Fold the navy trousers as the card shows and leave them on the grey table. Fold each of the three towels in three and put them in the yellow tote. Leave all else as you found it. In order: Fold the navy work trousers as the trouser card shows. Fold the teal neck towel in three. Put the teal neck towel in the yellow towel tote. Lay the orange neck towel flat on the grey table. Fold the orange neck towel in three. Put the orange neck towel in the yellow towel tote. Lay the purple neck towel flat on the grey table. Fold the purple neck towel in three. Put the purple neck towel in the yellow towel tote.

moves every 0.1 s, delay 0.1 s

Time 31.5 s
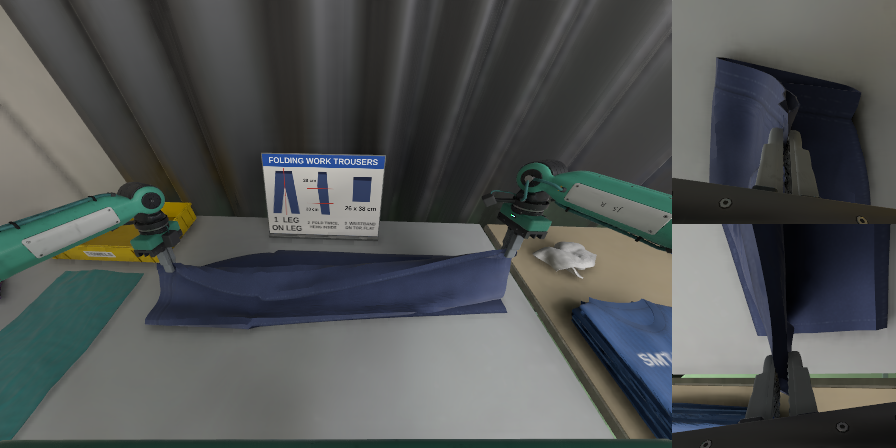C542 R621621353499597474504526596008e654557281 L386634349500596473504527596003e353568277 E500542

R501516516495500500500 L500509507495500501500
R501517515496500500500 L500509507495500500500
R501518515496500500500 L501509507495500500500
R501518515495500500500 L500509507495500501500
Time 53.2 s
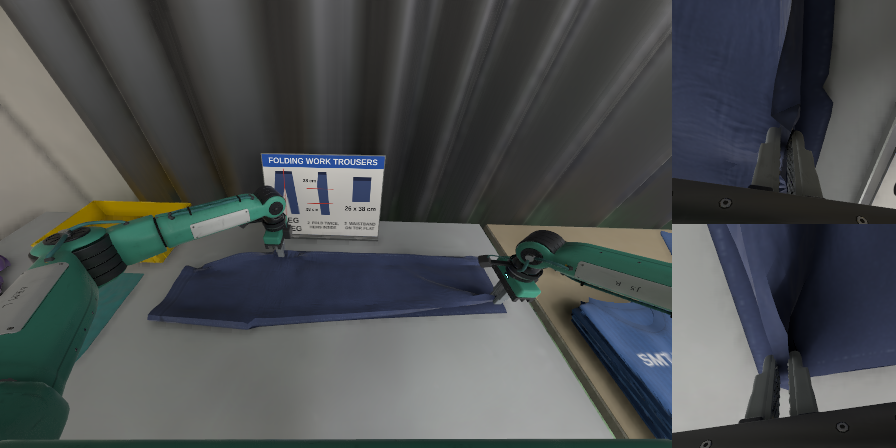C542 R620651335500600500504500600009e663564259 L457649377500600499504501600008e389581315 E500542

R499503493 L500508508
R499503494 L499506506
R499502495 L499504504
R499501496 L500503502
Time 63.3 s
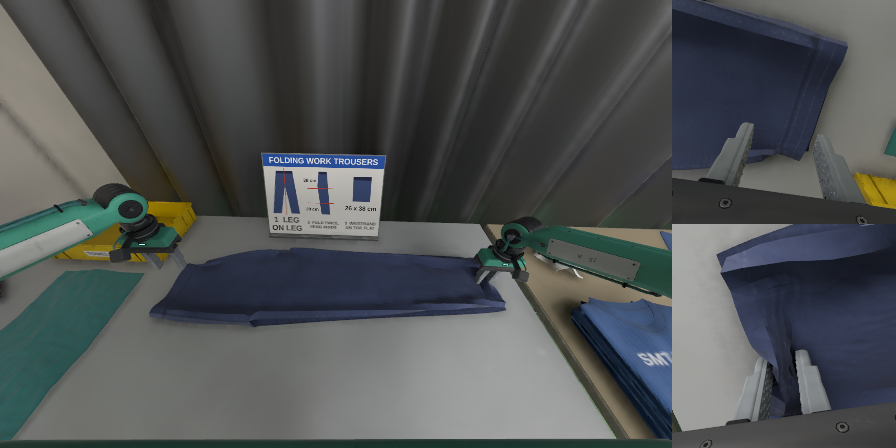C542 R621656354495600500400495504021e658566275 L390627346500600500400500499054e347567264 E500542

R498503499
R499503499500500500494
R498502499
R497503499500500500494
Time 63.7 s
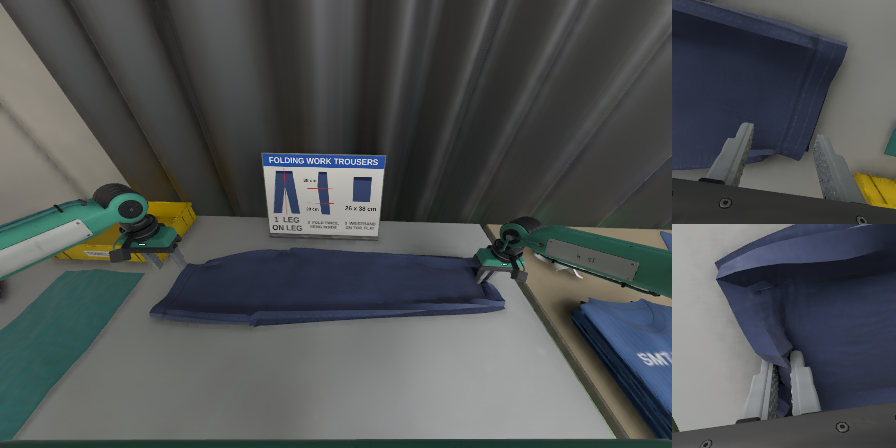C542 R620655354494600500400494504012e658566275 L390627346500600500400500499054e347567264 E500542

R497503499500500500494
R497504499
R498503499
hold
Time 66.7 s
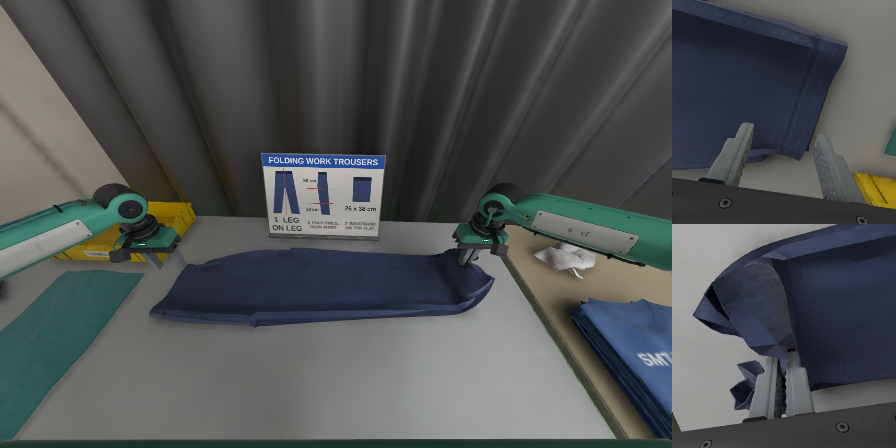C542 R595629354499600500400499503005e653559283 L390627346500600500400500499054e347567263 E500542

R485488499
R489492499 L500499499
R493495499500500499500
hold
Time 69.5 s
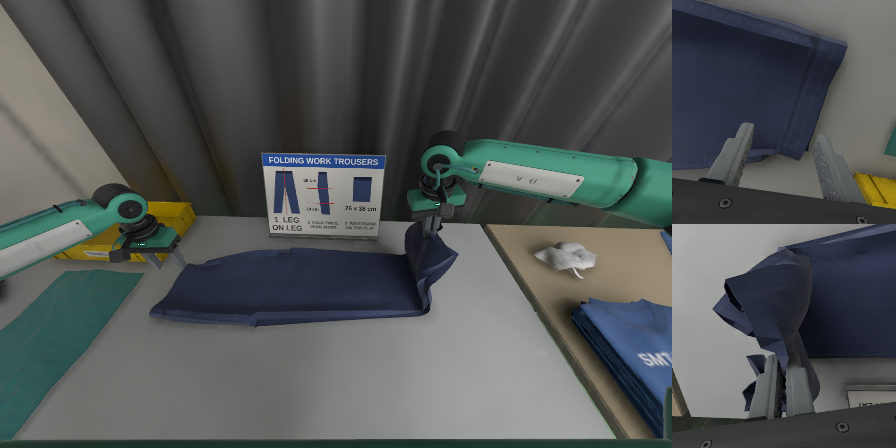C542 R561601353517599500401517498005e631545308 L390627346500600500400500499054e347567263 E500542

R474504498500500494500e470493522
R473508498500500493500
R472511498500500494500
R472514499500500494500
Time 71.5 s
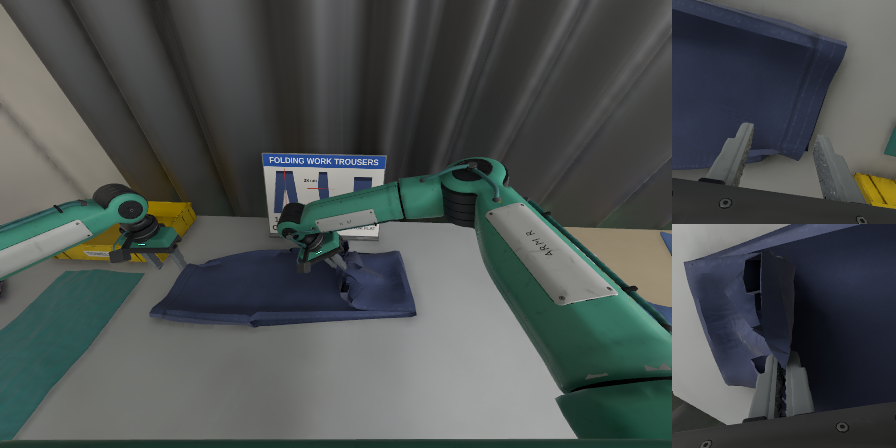C542 R508638352556583501417556498005e560559332 L390627346500600500400500499054e347567263 E500542

R486518499500500497500
R489516499500500497500
R491514499
R493511498500499498500
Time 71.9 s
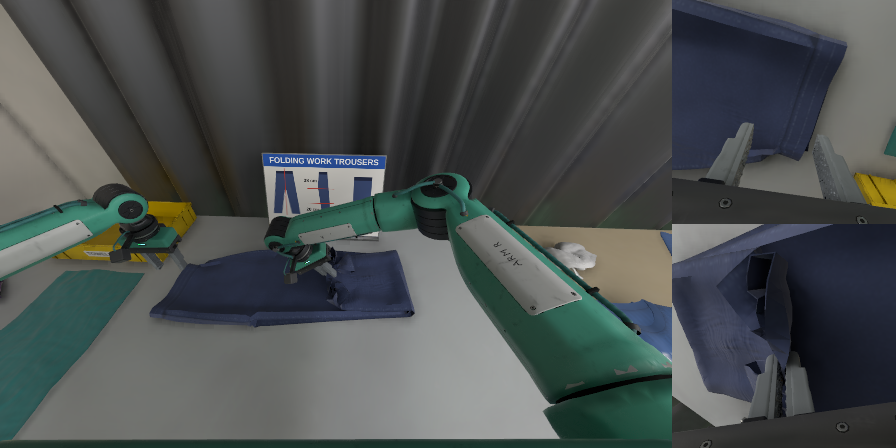C542 R502646352560580501420560499005e551565331 L391627346500600500400500499054e347567263 E500542

R496507499
R497505499501500499500
R498504499
R499502499
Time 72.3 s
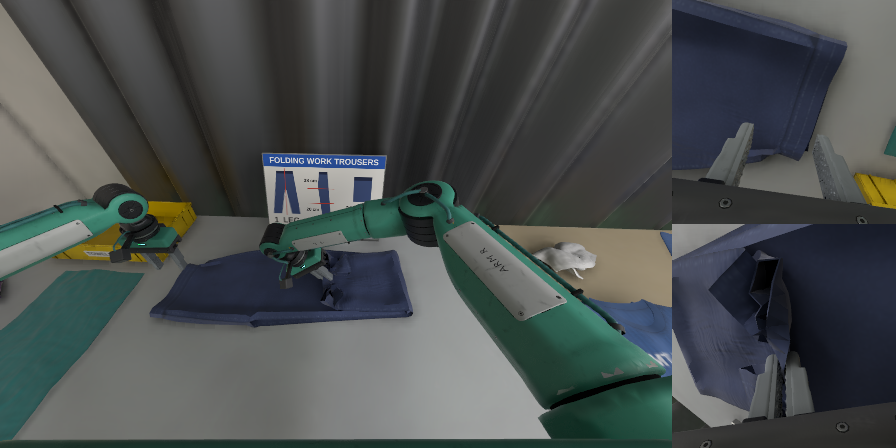C542 R499650352561579501421561499005e548568330 L391627346500600500400500499054e347567263 E500542

R500500499
hold
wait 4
R502499500
hold
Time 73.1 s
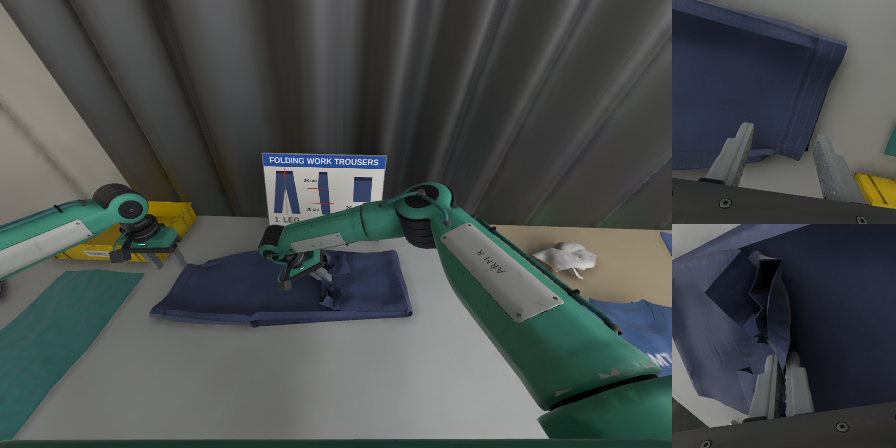C542 R499650352561579501421561499005e548568330 L391627346500600500400500499054e347567263 E500542

hold
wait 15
R500498499500500500512
R499497499500500500529
R498497499
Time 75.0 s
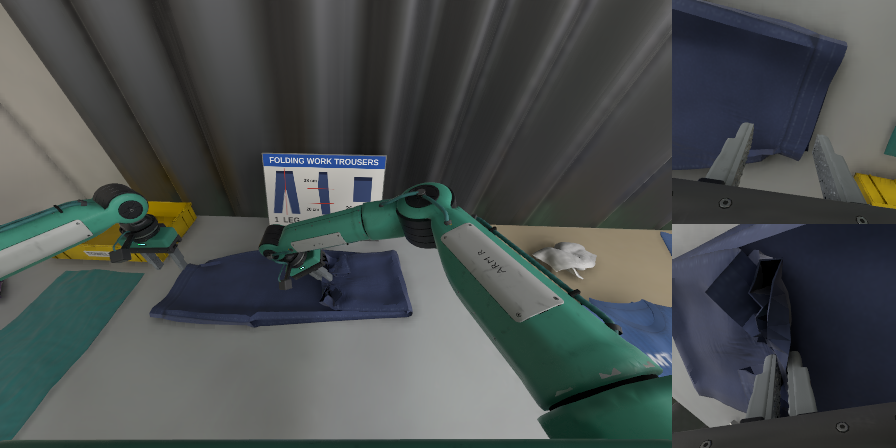C542 R499650352561579501421561499034e547568330 L391627346500600500400500499054e347567263 E500542

R497497499
R495497498
R493497498
R491495499
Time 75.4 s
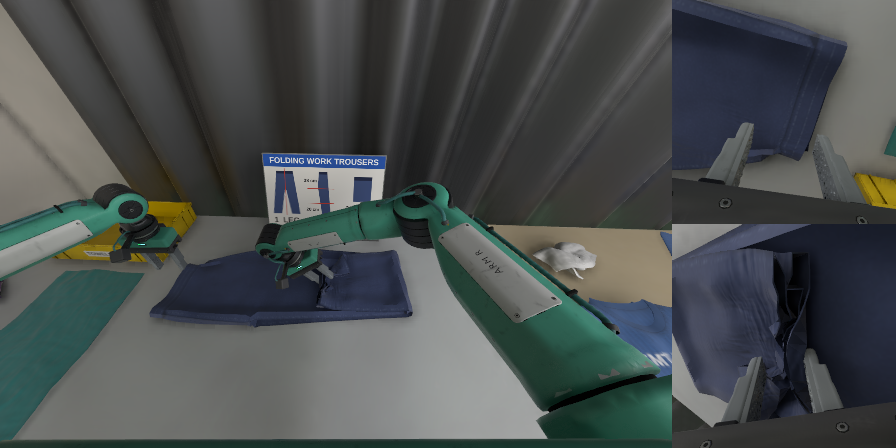C542 R497649352561579501421561499034e545568330 L391627346500600500400500499054e347567263 E500542

R489491499
R486486499500500500500
R484481498500500501500
R492479498500500506500
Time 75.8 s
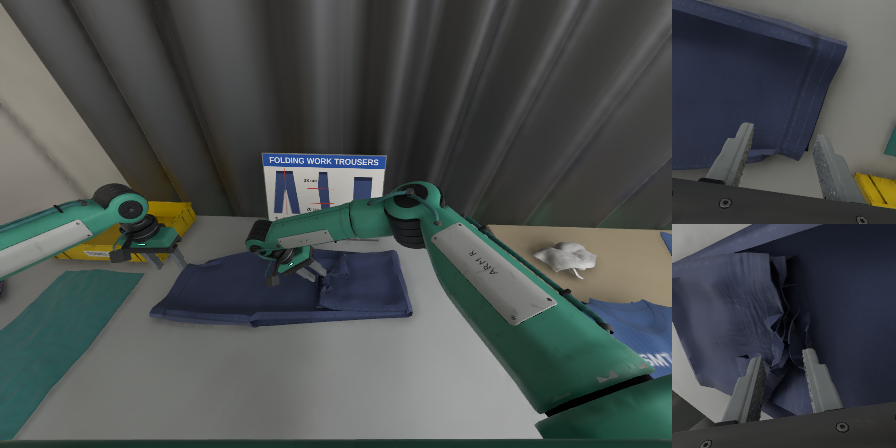C542 R491644352561579501421561499034e541566329 L391627346500600500400500499054e348567263 E500542

R503479498500500511500
R514479498499500514500
R519479497499500514500
R521481497499501514500
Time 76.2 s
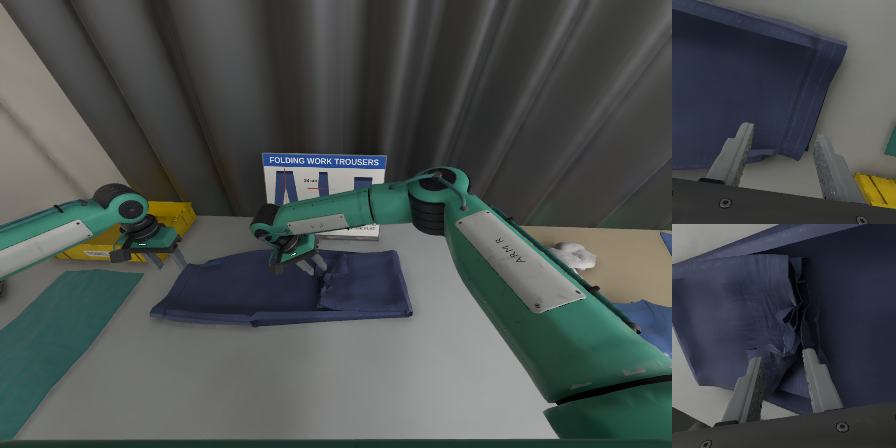C542 R495634351543590501410543498034e556559332 L391627346500600500400500499054e347567263 E500542

R522484497499501514500
R522488497499500514500
R522491497500500514500
R523492497500500514500
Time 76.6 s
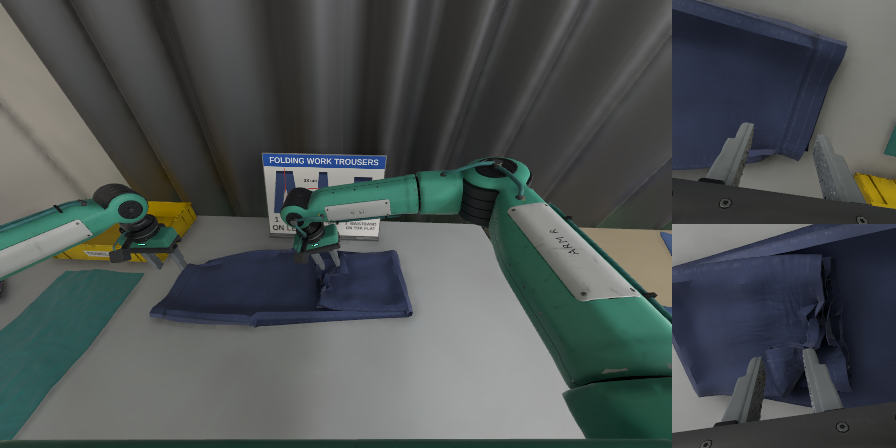C542 R504629350523597501403523498034e578556332 L390627346500600500400500499054e347567263 E500542

R523492497499500514500
R523494498499500513500
R523496498500500512500
R518498498500500509500
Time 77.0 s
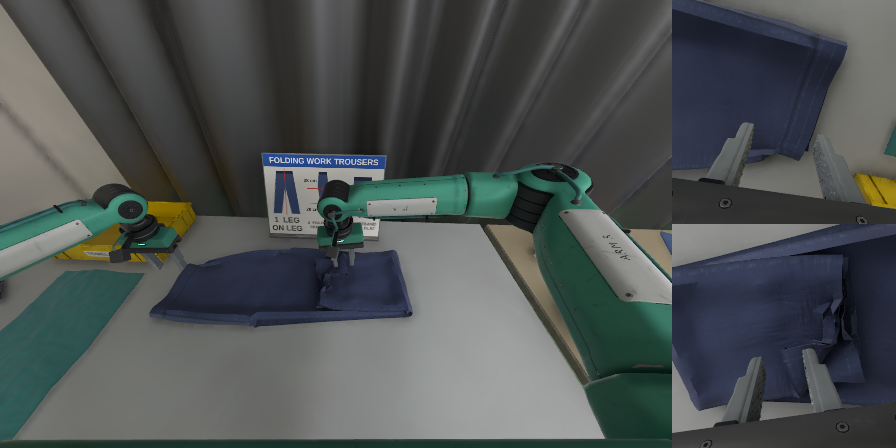C542 R514627350504600500400504498034e598557328 L390627346500600500400500499054e347567263 E500542

R512499498500500506500
R506499499
hold
hold
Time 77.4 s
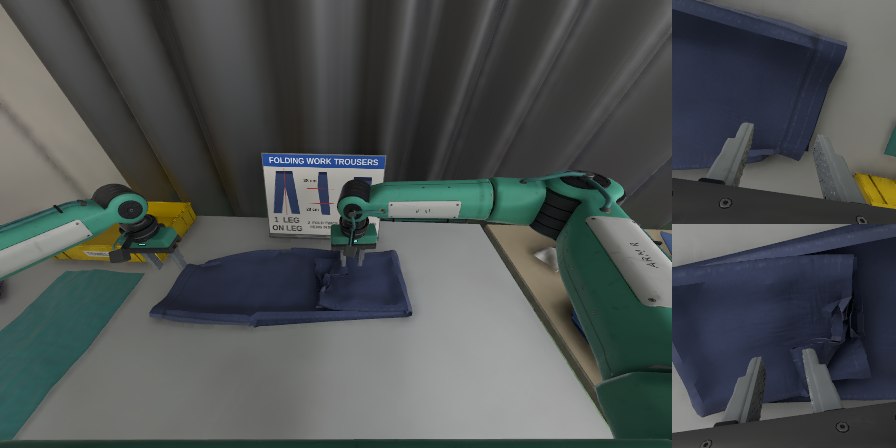C542 R516627350501600500400501498034e604558326 L390627346500600500400500499054e347567263 E500542

hold
R502501499500501500500
R503502499500502500497
R504503499500502500500
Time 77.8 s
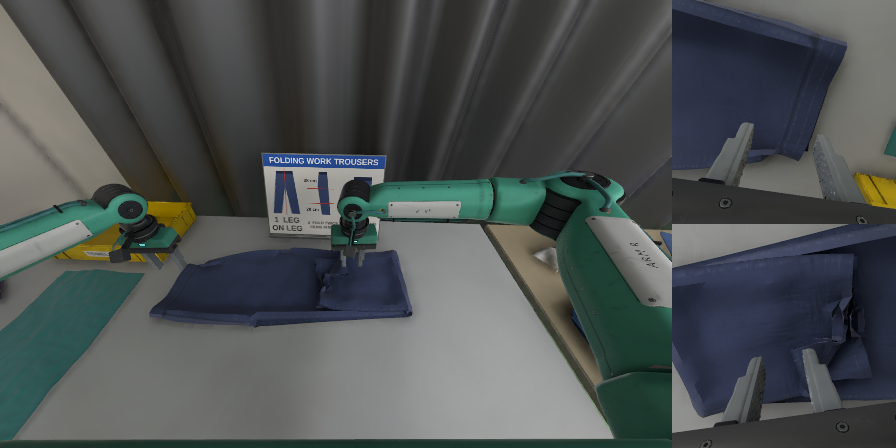C542 R516628350501600500400501500031e604559326 L390627346500600500400500499054e347567263 E500542

R505504499500502500500
R506506499500503500500
R506508500500504501494
R507509500500504501500
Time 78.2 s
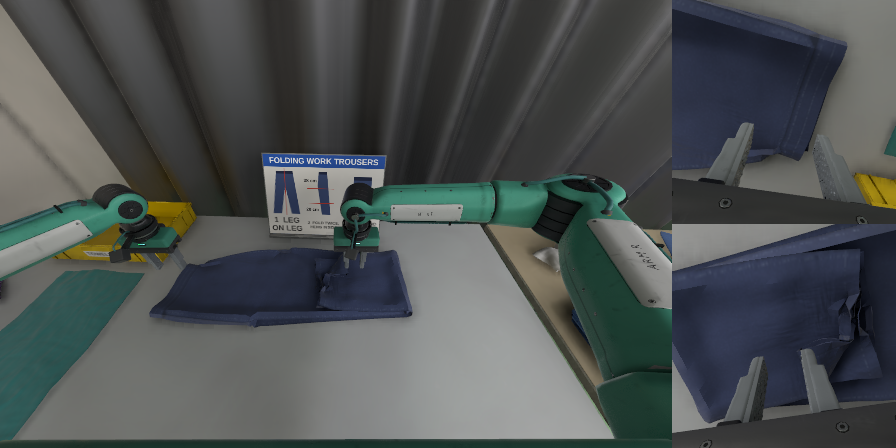C542 R518630350500600500400500504025e606560325 L390627346500600500400500499054e347567263 E500542

R508510500500505500495
R508512500500506500500e502503499
R508514501500506500494e502504499
R507515501500507500500 Le501499503
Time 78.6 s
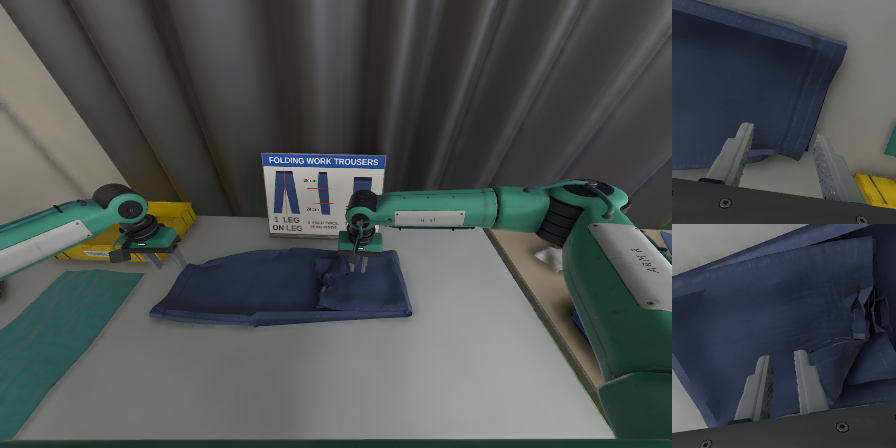C542 R521636351500600500401500512014e608562324 L390627346500600500400500499054e347567263 E500542

R506517501500508500495
R504518502500508501500
R502519502500508501500
R500521503500507500500
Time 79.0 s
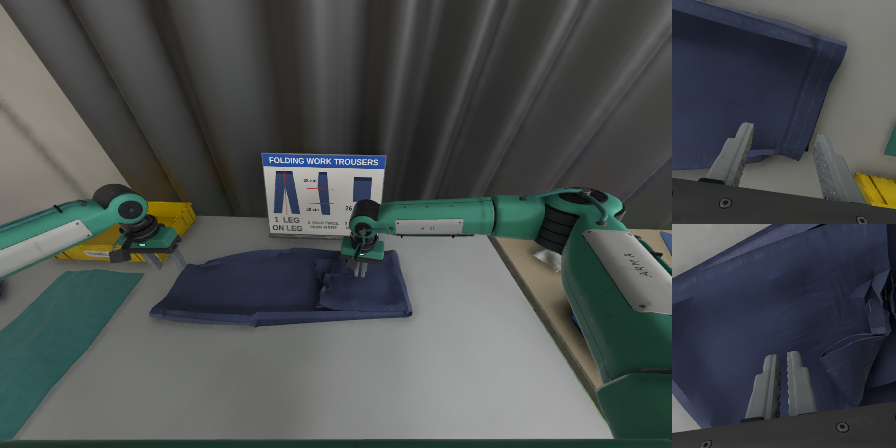C542 R522645352500600499403500525008e608567324 L390627346500600500400500499054e347566263 E500542

R498522503501506500500
R496519504501506500500
R495515505500506500500
R491508507
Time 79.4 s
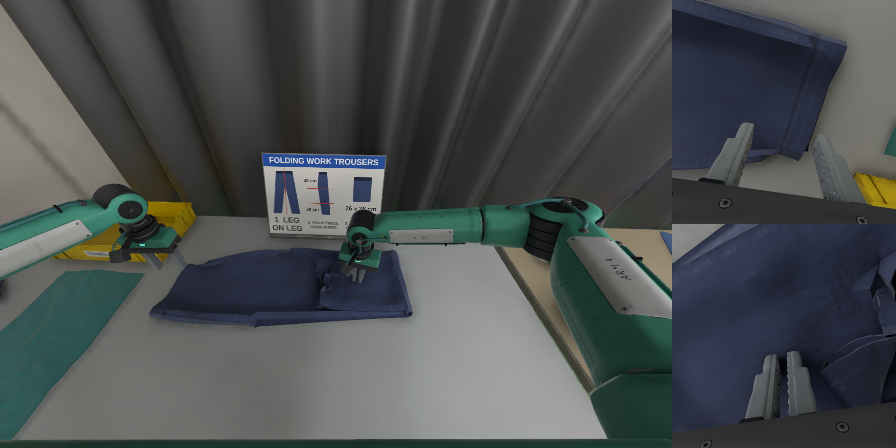C542 R521653354500600499405500533008e605572325 L390627346500600500400500499054e347566263 E500542

R487503509
R483500511
R481500512
R482500512
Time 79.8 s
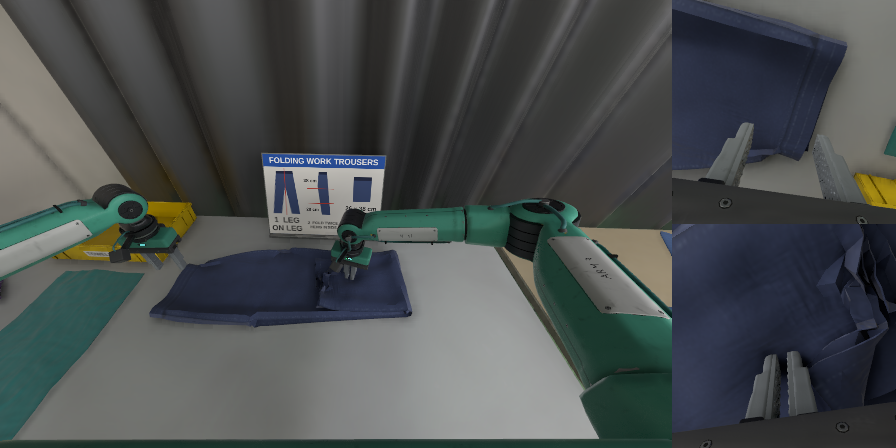C542 R514654359500600499406500533008e597573327 L390627346500600500400500499054e347566263 E500542

R483499512
R483499511
R483499511
R483499511
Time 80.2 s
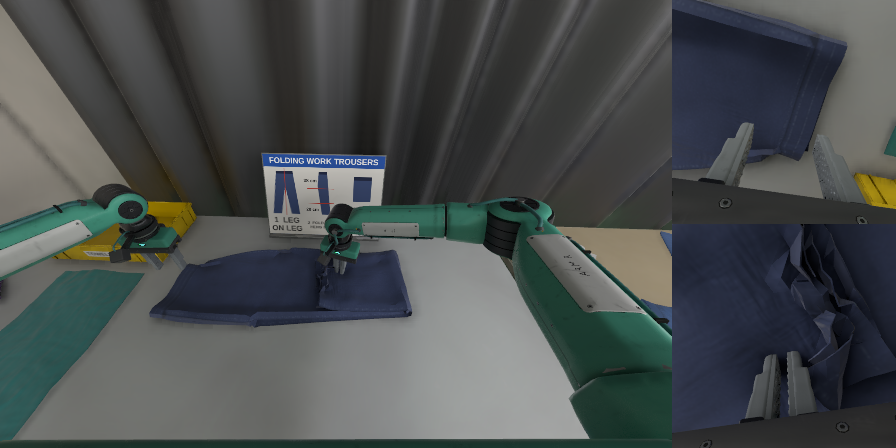C542 R506654364500600499406500533008e588574329 L390627346500600500400500499054e347566263 E500542

R483499511
R483499510
R483499511
R482499512
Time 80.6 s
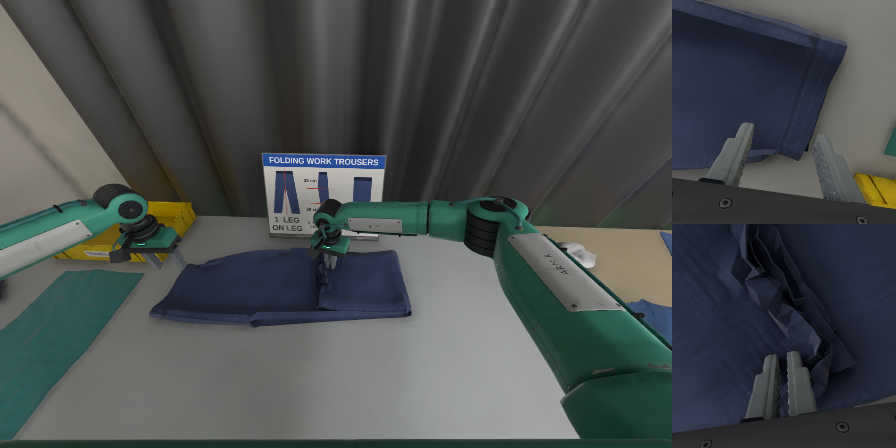C542 R498653369500600499406500533008e579575331 L390627346500600500400500499054e347566263 E500542

R481499512
R482498512
R484497511
R489493508
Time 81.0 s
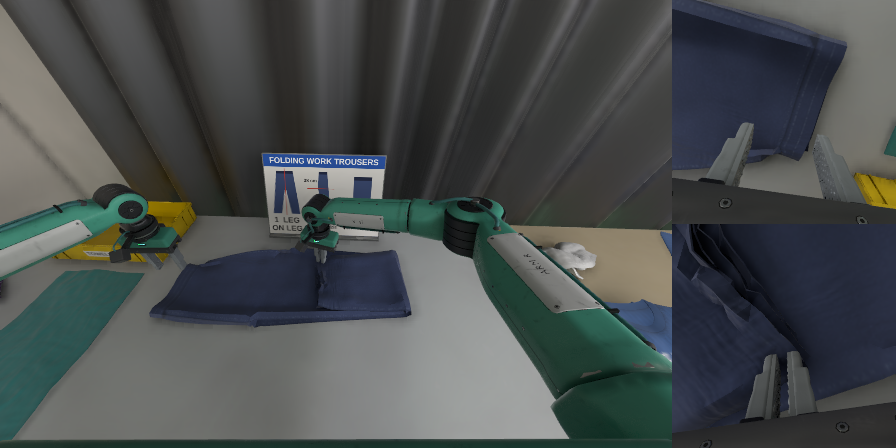C542 R490653375500600499406500533008e570576331 L390627345500600500400500499054e347566263 E500542

R493488505
R497481503
R499477501
R501477500501498500500
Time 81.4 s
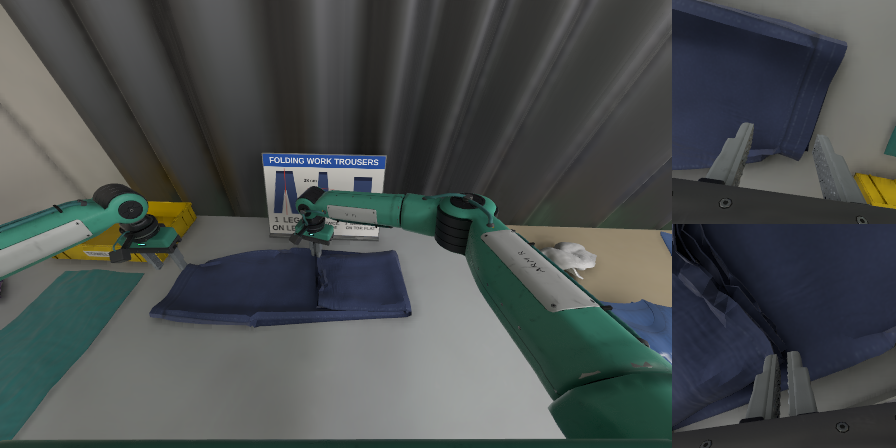C542 R488645377500600499406500533008e568572332 L391627345500600500400500499054e347566263 E500542

R503480499500496500500
R506482497500496500500
R508482496500496500500
R511484495500496500500
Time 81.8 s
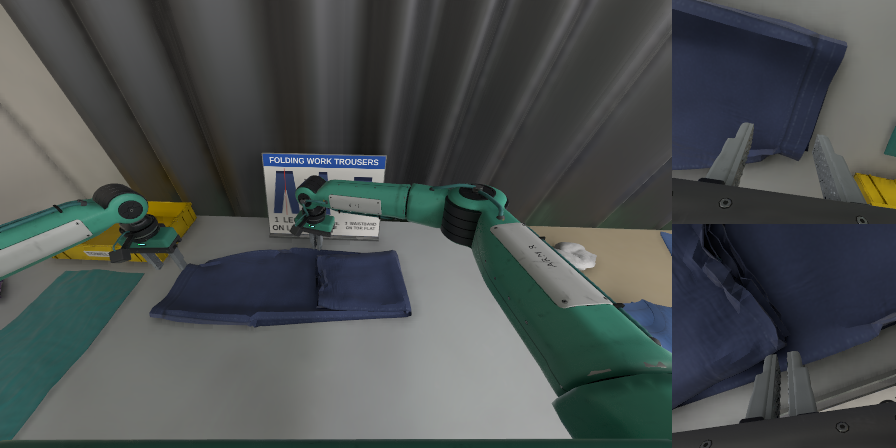C542 R490638376500600500404500527008e571568332 L390627345500600500400500499054e347566263 E500542

R513485494500496500500
R514486493500496500500
R515488493500496500500
R514490492500497500500
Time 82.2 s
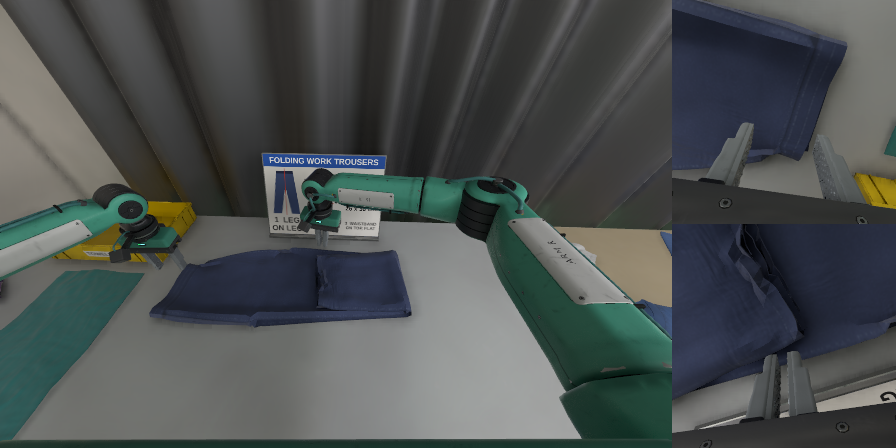C542 R496632373500600500402500521008e578564332 L390627345500600500400500499054e347566263 E500542

R513491493500497500500
R512493494
R511494494500498500500
R509495494
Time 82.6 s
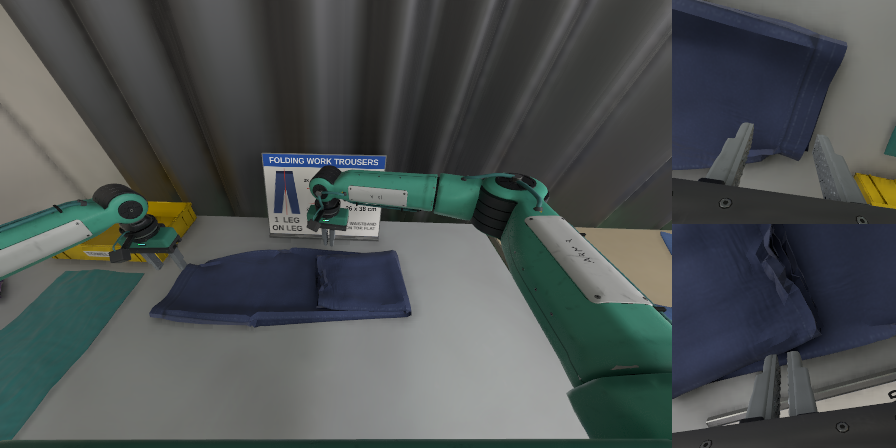C542 R500630371500600500402500518008e584562331 L390627345500600500400500499054e347566263 E500542

R508496495500499500500
R506497496499499500500
R505497497
R504498498500499500500
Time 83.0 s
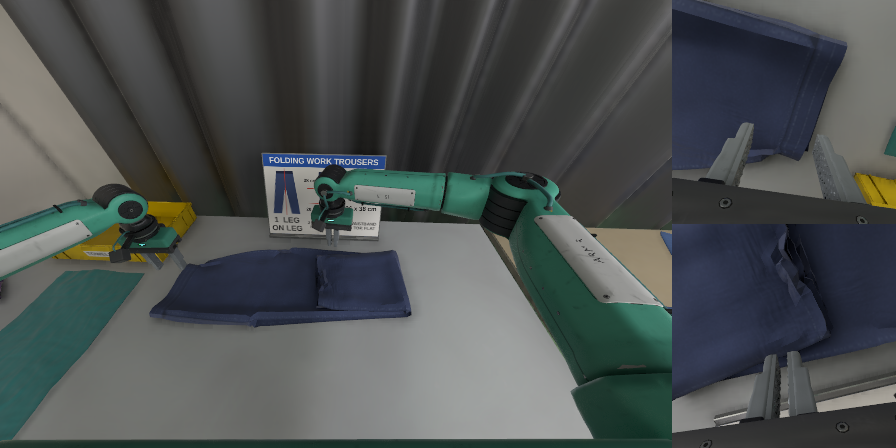C542 R503628370500600499401500517008e586562331 L390627345500600500400500499054e347566263 E500542

hold
hold
hold
R504498497 L500500499
R509497495500500500503 L499500499
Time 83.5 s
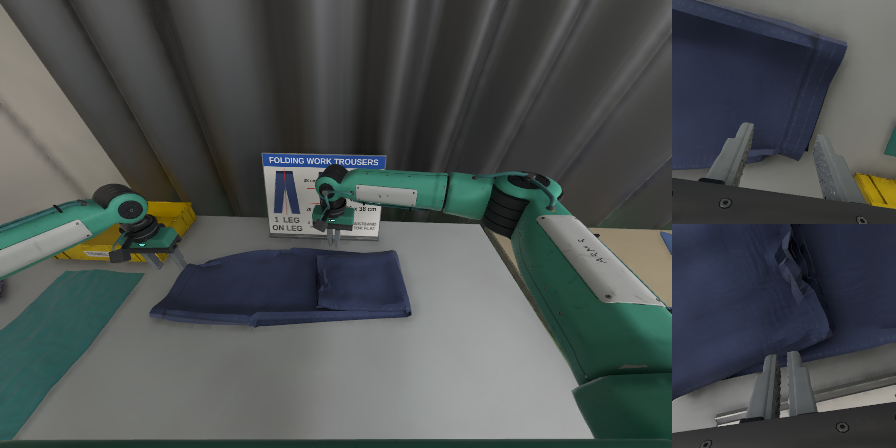C542 R504628369500600499401500516008e587562331 L390627345500600500400500499054e347566263 E500542

R515495493 L499501498
R520493491500500500503 L498502498500501499500
R526491488 L496504498
R532489485500500500504 L494505498
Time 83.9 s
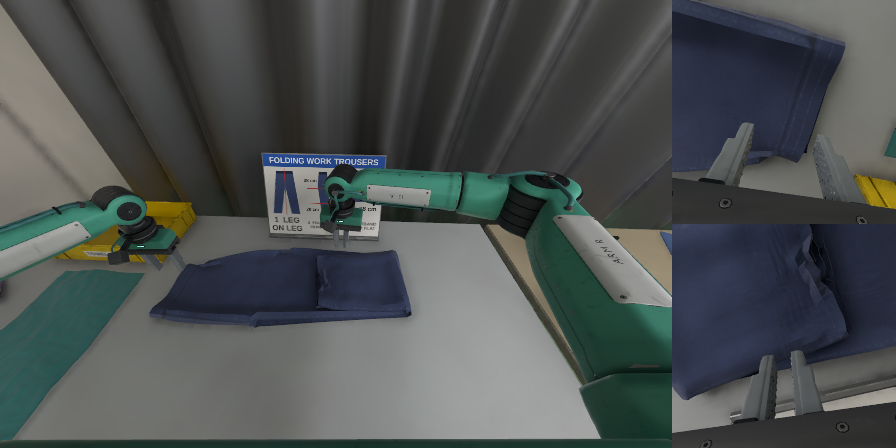C542 R512626366500600500401500516014e596560329 L389629345501600500400501500054e347566262 E500542

R538488482 L494506497500501500500
R542488480500500500504 L494507497500501499500
R544489480e540490481 L494507498500501499500
R544489480500500500504e540491478 L494507498500501499500e500501499
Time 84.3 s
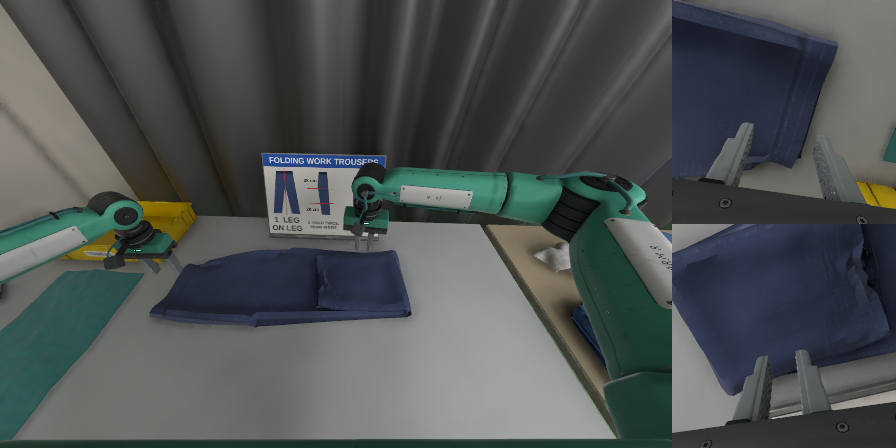C542 R528621358500600500401500516022e613556322 L386632345502600500400502501054e346567260 E500542

R543489479 L494508498500501499500e500498500
R544489479500500500504 L495508498500501499500
R545491479 L496509497
R544491479499500500504 L496508498500501499500
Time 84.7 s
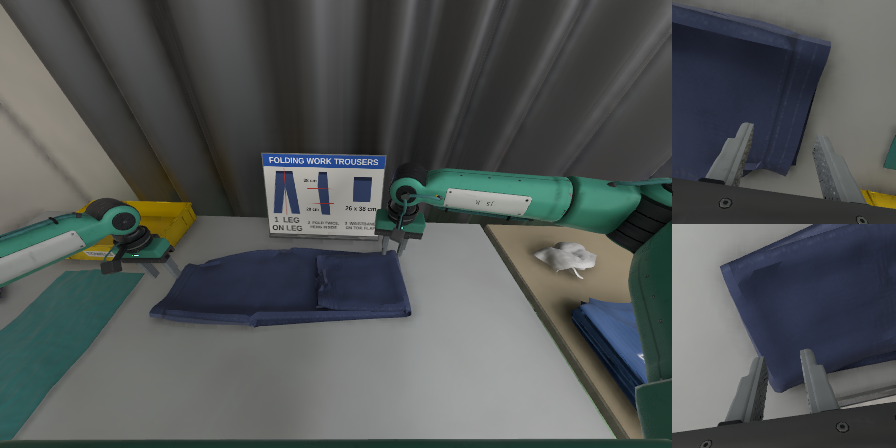C542 R547617349500600501401500516030e631554310 L383636344504600500400504502054e346567259 E500542

R543492478 L496509498
R544493478500501500504 L497509498500501499497
R545494478500503500500 L498509498500501499497
R544494478500504500504e530498460 L498508498
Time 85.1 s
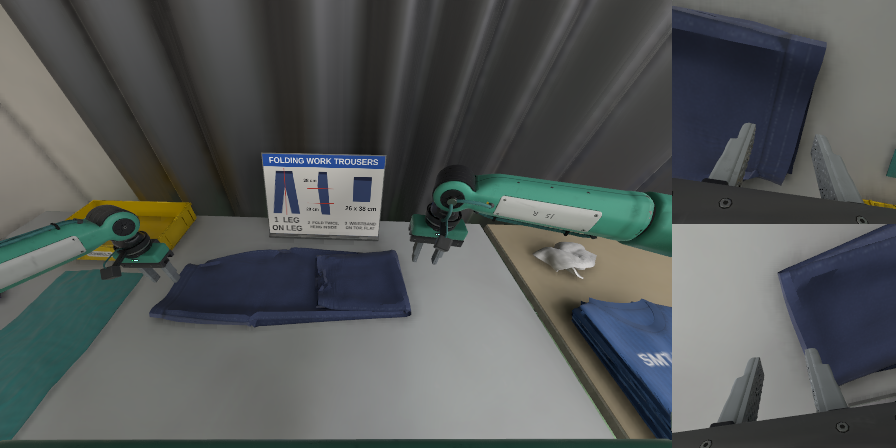C542 R566614340499600501402499518038e646555293 L381641344505600499400505504051e346568259 E500542

R543494478500504500500e528497458 L499509499500501500500
R543494478499504499504 L499509499
R544495478499504499500 L499509499
R544495478500504500503 L499509499
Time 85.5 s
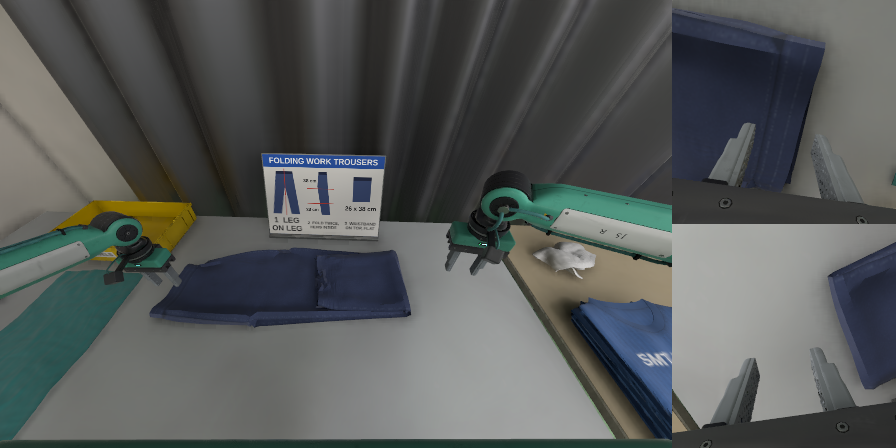C542 R584612331500600500403500524046e658555274 L380645344505600499400506504051e346569259 E500542

R543495478500504500500 L500510499
R542496478500504500503 L500510499
R538497479500504500500 L499509499
R534498481499504499500 L499508499
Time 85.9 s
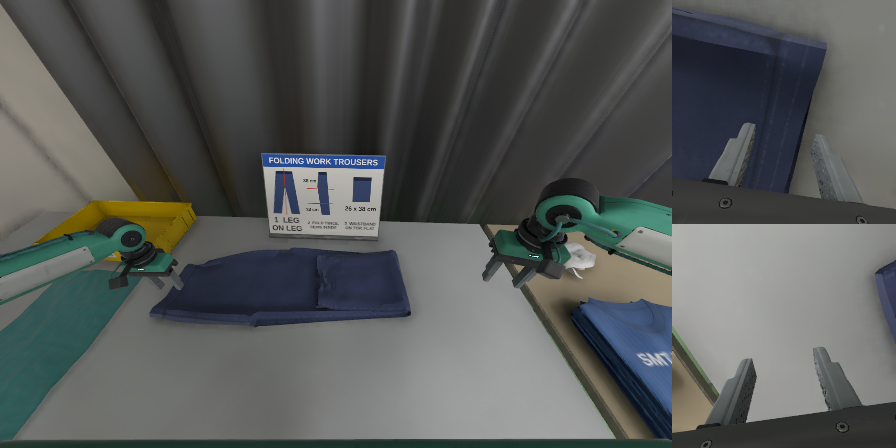C542 R604611321499600501405499530052e665557253 L380650344505600499400505505051e346570260 E500542

R528498485 L500507499
R521498489500502500503 L500505499
R515499492 L500503499
R510499494 L500502499
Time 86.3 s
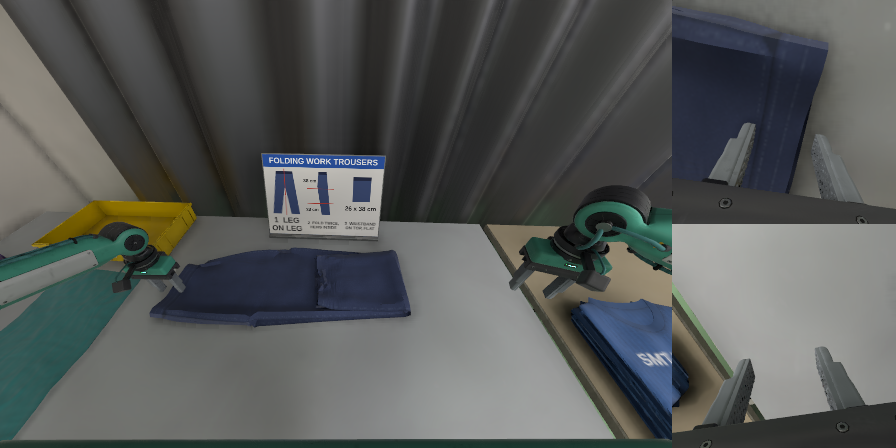C542 R612610317499600500405499532055e666559242 L380652344505600499400505505051e346571261 E500542

R505499497
hold
R500500499
hold
hold
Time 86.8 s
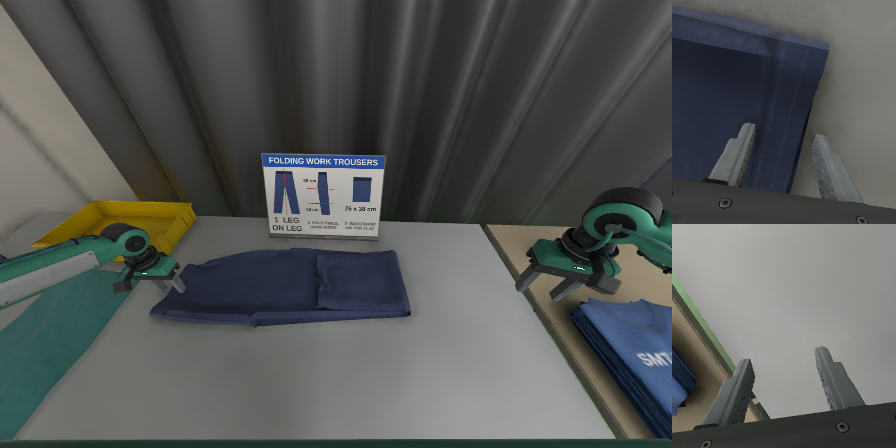C542 R613610316499600500405499532055e667559240 L380653344505600499400505505051e346571261 E500542

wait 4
L500500499
L500502499
L500503499
L501503499
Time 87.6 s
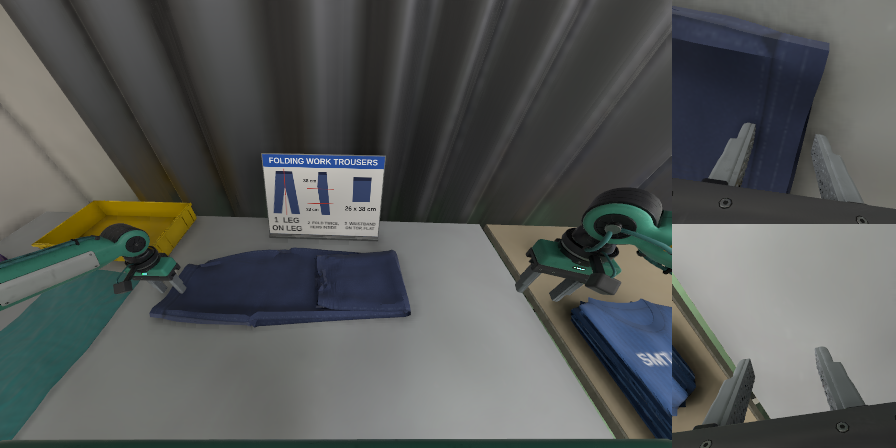C542 R613610317499600500405499532055e667559240 L380654344505600499400505505051e346571261 E500542

L501502499
L500502499
L500503500
L500503500
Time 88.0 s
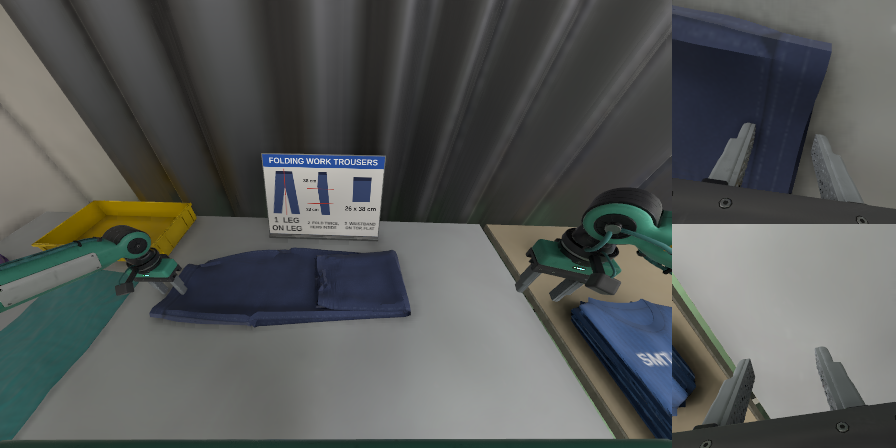C542 R613610317499600500405499532055e667559240 L380655344505600499400505505051e346571261 E500542

L500503499
L500503499
L501503499
L501503499
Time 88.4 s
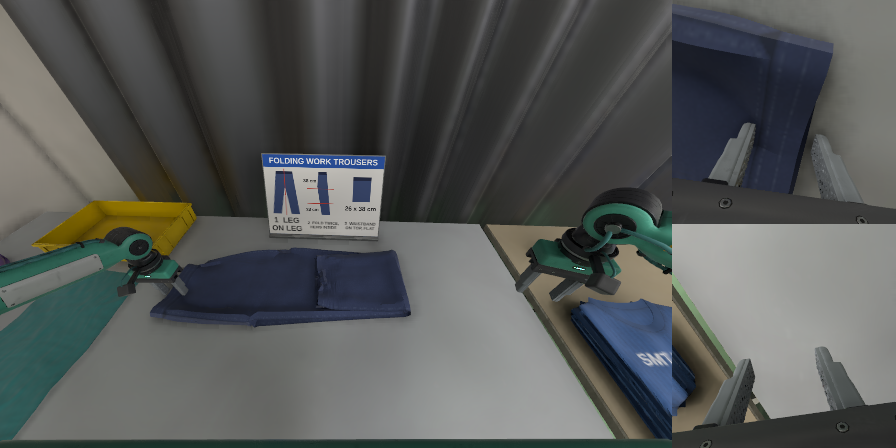C542 R613610317499600500405499532055e666559241 L380656344505600499400505505051e346572262 E500542

L500503499
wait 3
L501503499500500500495
L502503499
L502503499500500501491
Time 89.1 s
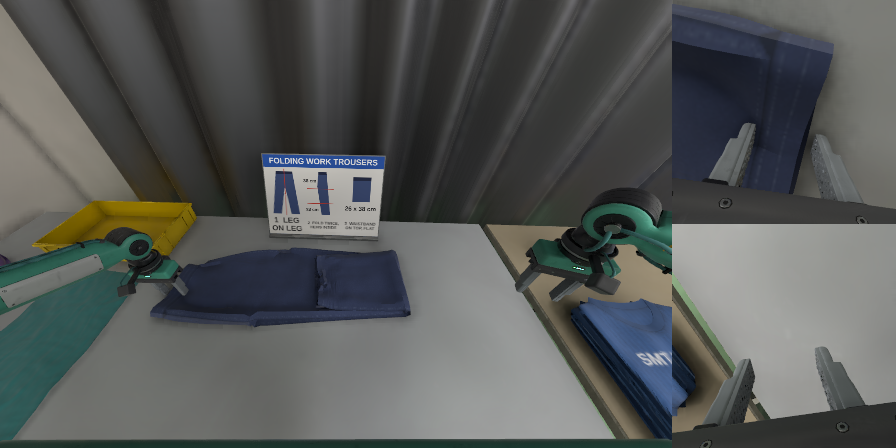C542 R613610317499600500405499532055e666559241 L380656344506600499400506505046e346572262 E500542

L502503499
L501503499500500501493
L502503498
R499499499 L502503498500500500492
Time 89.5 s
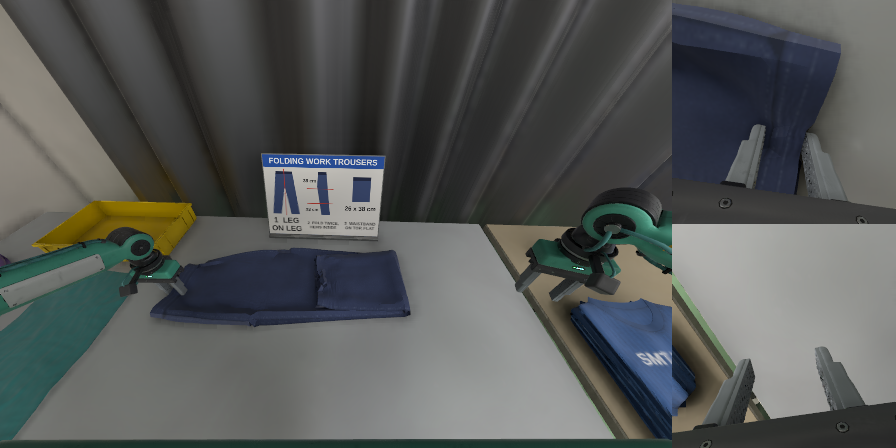C542 R613610317499600500405499532055e666559241 L381656344506600500400506505034e346572262 E500542

L503503498
L504503498500500500491
L505503498
L505503498499500500492
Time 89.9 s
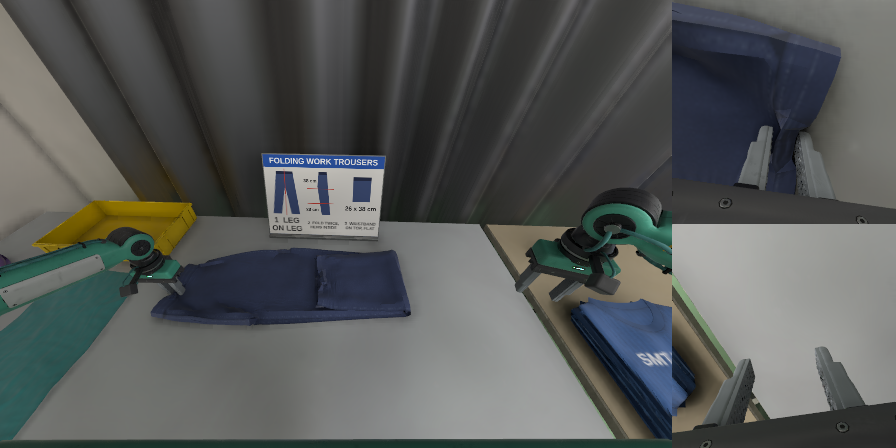C542 R613610317499600500405499532055e667559241 L382656344505600500400505504021e347572262 E500542

L506503498
L506503499500500499492
L506503499
L506503498500500499493
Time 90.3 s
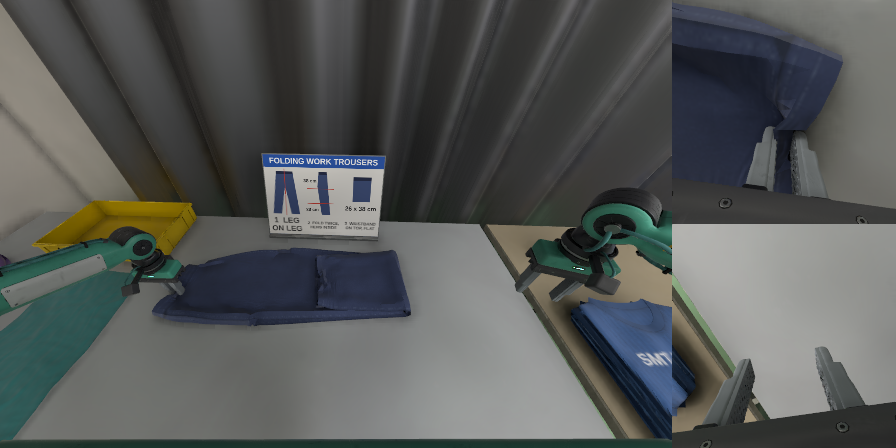C542 R613610317499600500405499532055e667559241 L382656344505600500400505504013e347572262 E500542

L506503498499500499493
L505503499499501499494
hold
hold
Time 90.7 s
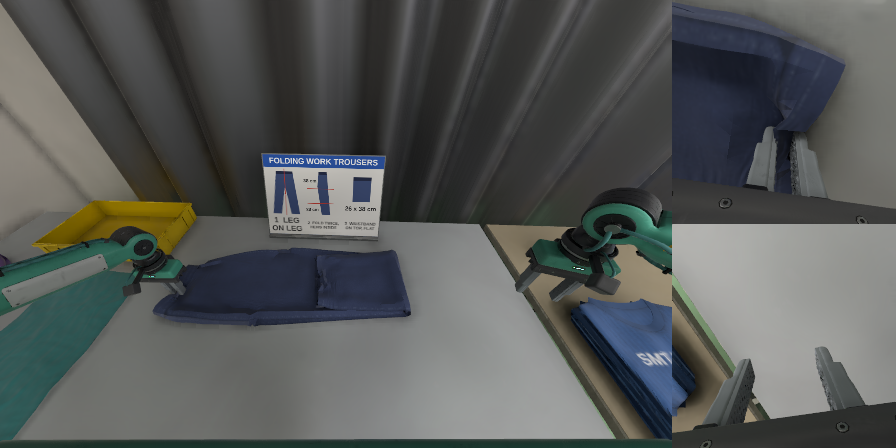C542 R613610317499600500405499532055e667559241 L383656344505600499400505505013e347572263 E500542

hold
L504502498
hold
L503503499
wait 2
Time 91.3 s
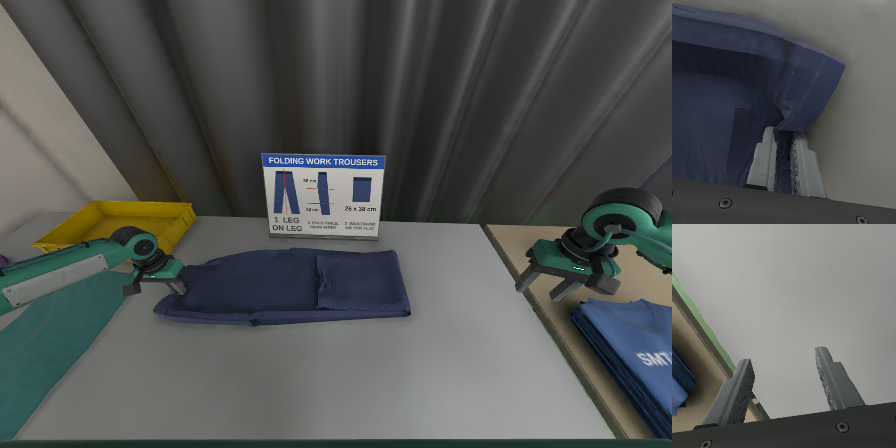C542 R613610317499600500405499532055e667559241 L383656344505600499400505505013e347572263 E500542

L504500499
L506498499
L508494499
L510490499501500500500
L513486498
